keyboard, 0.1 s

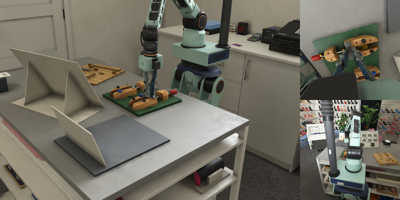R 6 571 1392, 0 100 2, -77 1 -64, 19. Base. Camera 638, 0 40 92, 100 -1 0

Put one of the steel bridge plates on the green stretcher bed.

> w1 x9
